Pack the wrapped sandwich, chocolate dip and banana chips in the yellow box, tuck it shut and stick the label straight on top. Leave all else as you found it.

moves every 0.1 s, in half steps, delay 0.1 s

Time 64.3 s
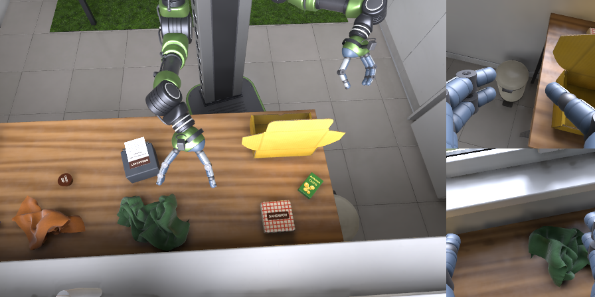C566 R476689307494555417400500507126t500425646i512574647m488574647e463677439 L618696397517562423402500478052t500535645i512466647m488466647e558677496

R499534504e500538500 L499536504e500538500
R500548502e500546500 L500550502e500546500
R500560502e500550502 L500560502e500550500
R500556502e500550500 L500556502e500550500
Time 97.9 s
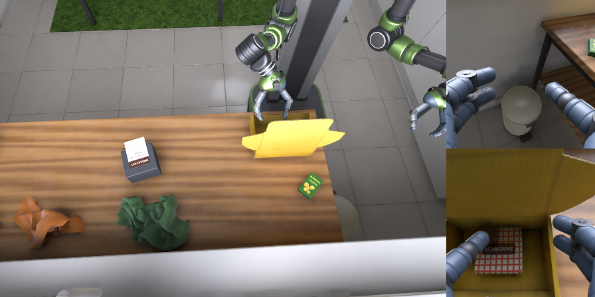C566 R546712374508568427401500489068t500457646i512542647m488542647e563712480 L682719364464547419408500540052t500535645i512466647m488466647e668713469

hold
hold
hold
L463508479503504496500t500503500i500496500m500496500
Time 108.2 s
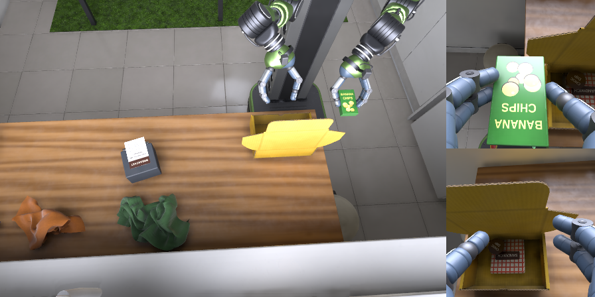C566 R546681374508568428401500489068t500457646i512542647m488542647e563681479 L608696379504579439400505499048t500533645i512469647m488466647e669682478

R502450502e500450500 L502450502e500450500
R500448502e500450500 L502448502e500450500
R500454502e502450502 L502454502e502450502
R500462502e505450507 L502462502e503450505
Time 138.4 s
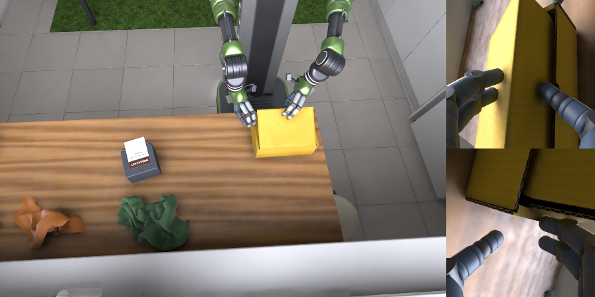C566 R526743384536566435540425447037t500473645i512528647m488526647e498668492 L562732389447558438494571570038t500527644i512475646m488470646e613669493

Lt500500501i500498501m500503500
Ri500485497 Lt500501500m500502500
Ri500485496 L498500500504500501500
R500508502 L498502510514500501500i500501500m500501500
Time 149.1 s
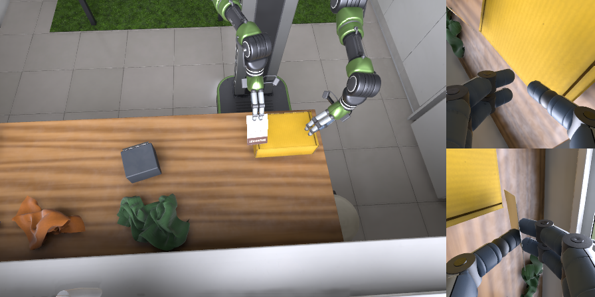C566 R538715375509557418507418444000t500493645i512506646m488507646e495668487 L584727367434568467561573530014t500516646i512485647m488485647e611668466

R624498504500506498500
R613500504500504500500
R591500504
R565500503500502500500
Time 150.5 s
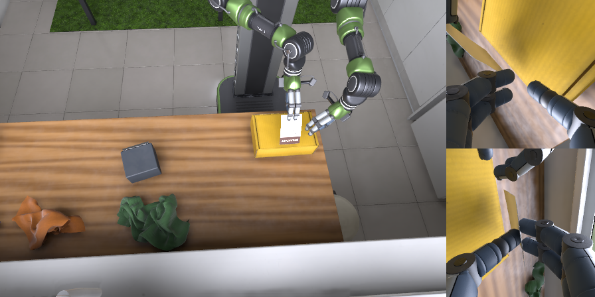C566 R563715375505557418504418443000t500493645i512506646m488507646e502669475 L584727367434568467561574530014t500516646i512485647m488485647e611668466

hold
R498512508500500498500
R497524516501502496500
R496534522501502494500
R495536526
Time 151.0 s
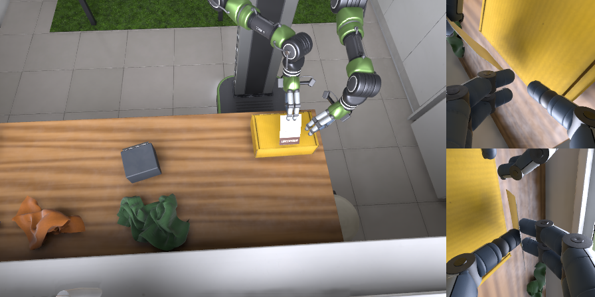C566 R563718376506557418503418443000t500493645i512506646m488507646e501669476 L584727367434568467561574530014t500516646i512485647m488485647e611668466

R495538527501500496500
R497536528 L494498501
R497536528 L474500499500506498500
R497538528 L448502494500512498500
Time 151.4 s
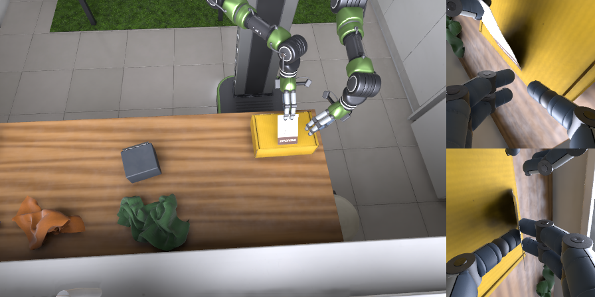C566 R562724381507557418501418443000t500493645i512506646m488507646e498669479 L584727367434568468561573530014t500516646i512485647m488485647e611668466

R497538526 L426504492500516498500
R498536522 L418506490500518500500
R499528516 L420508492500518500500
R498520510 L428512494500516500500
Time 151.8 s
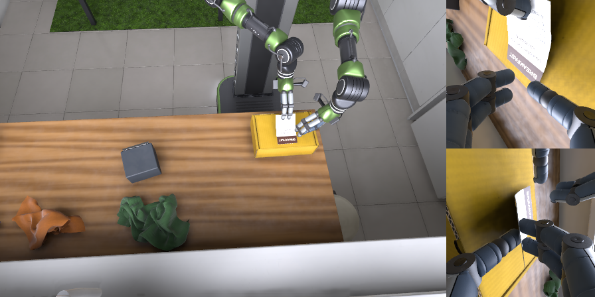C566 R562731385507557418501418443000t500493645i512506646m488507646e497669480 L571728366432569474564573524014t500516646i512485647m488485647e608666460

R499510506 L448518496500512500500
Rt500504498i500495498m500494497 L468526498
L484528499
L493528503
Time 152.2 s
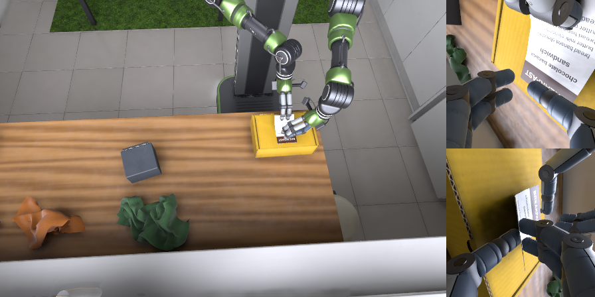C566 R561733386507557418501418443000t500493645i512506646m488507646e497669480 L562732365430569479566573520014t500516646i512485647m488485647e606665456

L500520502
L500514502
Lt500503501
Lt500506502
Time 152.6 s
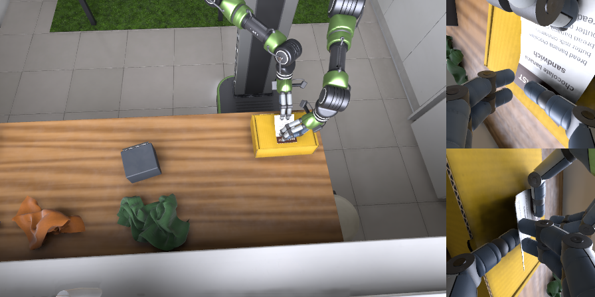C566 R561733386507557418501418443000t500492645i512506646m488506646e497669480 L562735365430569479566573519009t500511644i512485647m488485647e605665455

hold
Lt500508503
Lt500510503
Rt500504499i500496499m500496499
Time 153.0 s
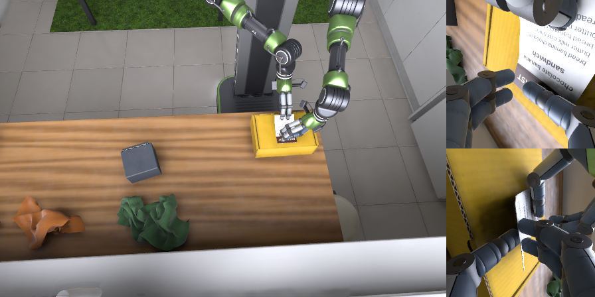C566 R561733386507557418501418443000t500492645i512506646m488506646e497669480 L562736365430569479566573519009t500511644i512485647m488485647e605665455

Rt500501500i500499500m500499500 Lt500512504
R500500502t500499500i500501500m500501500 Lt500512504
Rt500498500i500502500m500502500 Lt500512504
Rt500497500i500504500m500503500 L500506502t500513504
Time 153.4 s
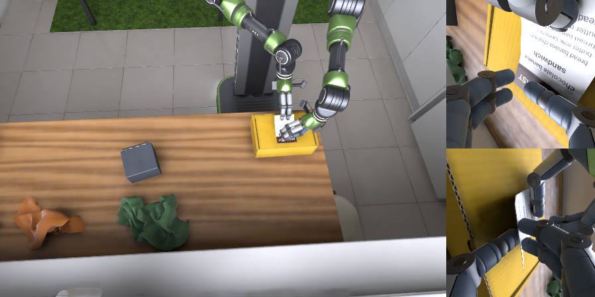C566 R561733386507557418501418443000t500491645i512506647m488507646e497669480 L561735365430569479566573519010t500512644i512485647m488485647e605665455

Rt500495500i500505500m500505500 Lt500514504
Rt500493500i500507500m500506500
Rt500493500 Lt500515504
Rt500494500 Lt500515504
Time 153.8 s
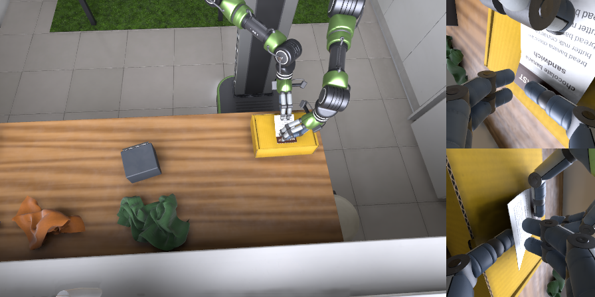C566 R561733386507557418501418443010t500485645i512512647m488512646e497669480 L561735365430569479566573519011t500513644i512485647m488485647e605665455

Rt500496500 Lt500516504
Rm500501500 Lt500516504
Lt500517505
Rt500501500
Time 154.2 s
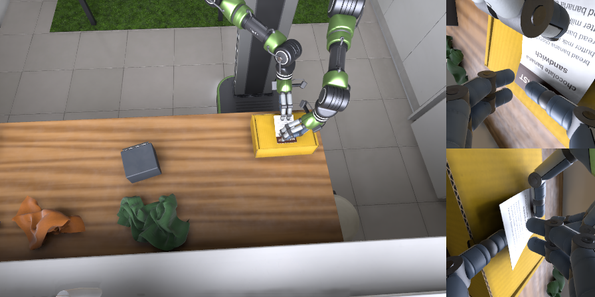C566 R561733386507557418501418443017t500480645i512515647m488514646e497669480 L561735364430568479566573519012t500514644i512485647m488485647e605665455

R499498504 Lt500518505
Rt500502500
R501500506t500502500 Lt500518504
R500500508t500502500
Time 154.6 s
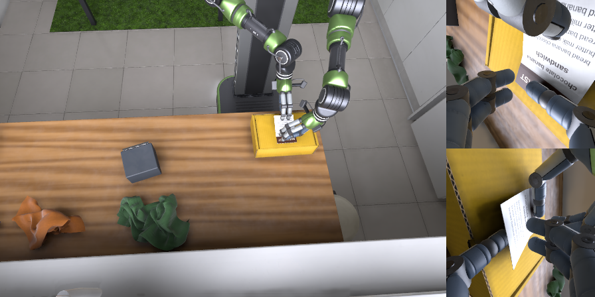C566 R561733386507557418501418443016t500482646i512515647m488515646e497669480 L561735364430568479566573519012t500514645i512485647m488485647e605665455

R500500510 Lt500518504
R500498512 Lt500519504
R499498514
R499498516t500501499
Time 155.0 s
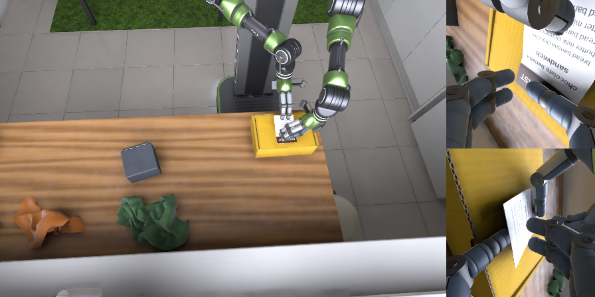C566 R561733387507557418501418443015t500483646i512515647m488515646e496669480 L561735364430568479566573519012t500514645i512485647m488485647e605665455

R498496522 Lt500520504
R498494530
R496488540 L502510502500500500500t500521504
R497484546
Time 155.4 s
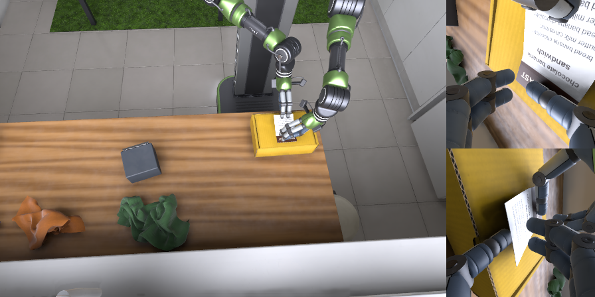C566 R561733389507557418501418443015t500483646i512515647m488515646e494669482 L561735365430569479566573520013t500515645i512485647m488485647e605665455

R495484546t500502498 Lt500521504
R497484536t500501499 Lt500521504
R498492518
Rt500499501
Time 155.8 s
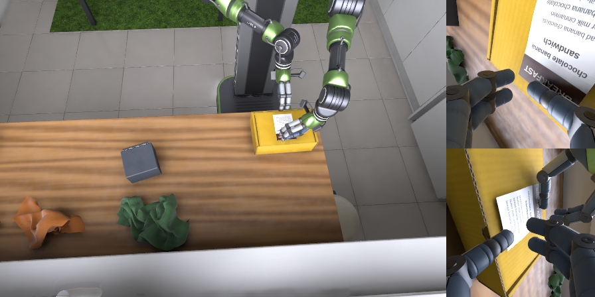C566 R560730397507557418501418443013t500484645i512515647m488515646e490668484 L561734365430568479566573519014t500516645i512485647m488485647e605665455

Lt500520504
hold
hold
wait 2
R502500498
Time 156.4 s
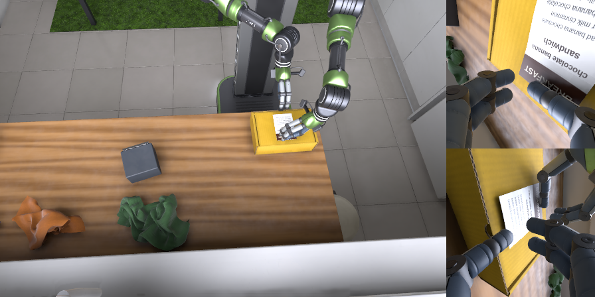C566 R561730397507557418501418443014t500483646i512515647m488515646e490668484 L561734365430568479566573519014t500516645i512485647m488485647e605665455

hold
hold
R500502498
hold
hold
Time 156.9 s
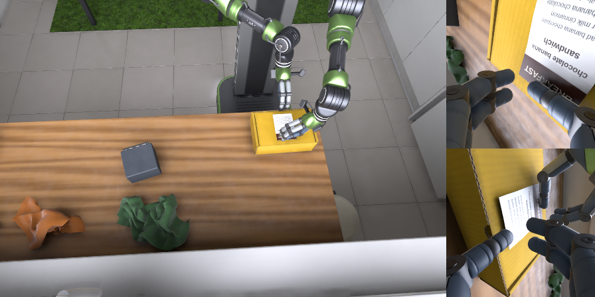C566 R561730397507557418501418443014t500483646i512515647m488515646e490668484 L561734365430568479566573519014t500516645i512485647m488485647e605665455

R482480509t500496500i500505500m500505501 L501502506
R460460517t500488500i500513500m500513501 L502490513
R425452518t500480500i500521500m500520500 L502486531502496500500t500520504
R401454515t500482500i500519500m500519500 L500490551500492500500t500516503
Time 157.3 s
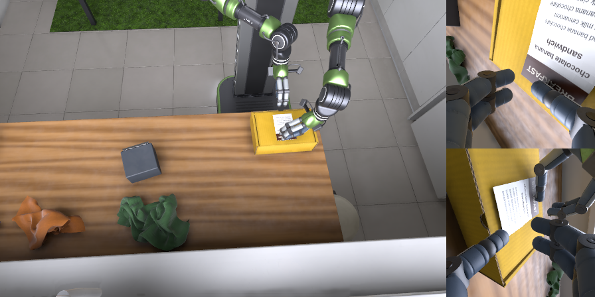C566 R554725398507558419501418442037t500472646i512526647m488526647e485667489 L561733365430568479565573520022t500524648i512485647m488485647e606665457

R381460513 L497498567500490500500t500511502
R375464512 L495508566500488500500t500507501
R376468510 L496522550502490500500t500503501
R386472508 L500532533502492500500t500501500
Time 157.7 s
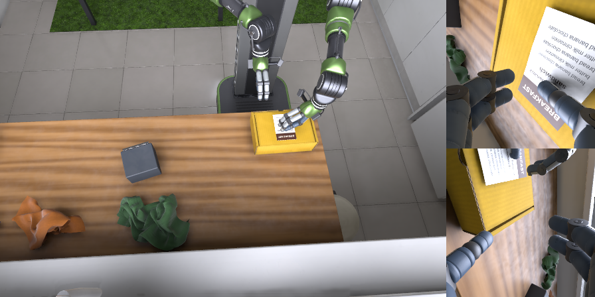C566 R533719400507558419501418442059t500461646i512538647m488538647e480662506 L561732375432568473564573524023t500525648i512485647m488485647e607668468

R410478503 L500532518t500502500
R438486502 Lt500504501
R467492502
R485498501 L496510507
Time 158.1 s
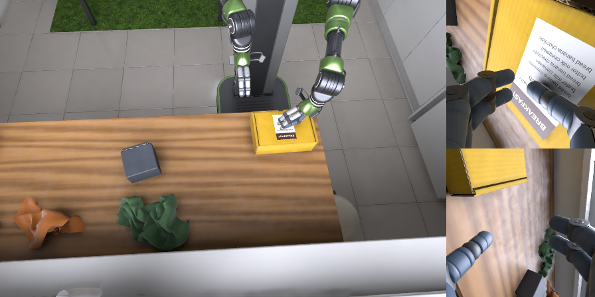C566 R520715401507557418501418442060t500461646i512538647m488538647e486659516 L561735377433568472564573525012t500514645i512485647m488485647e608668470

L496498511
L495488517502498500500t500511503
L496486540502490500500
L496492562502484500500
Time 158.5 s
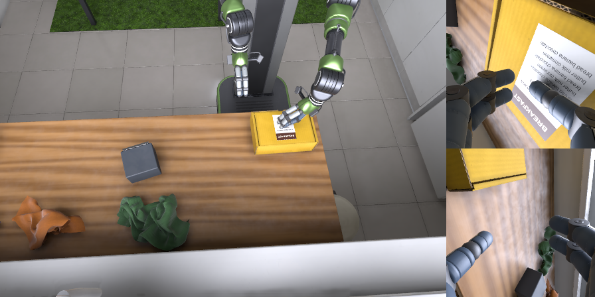C566 R519716401507557418501418443060t500461646i512538647m488538647e486659517 L560734379433569472563573527019t500521647i512485647m488485647e608669473

L499508559500484500500t500504501
L498522540t500501501
L500524520t500501500
L500520510t500502501
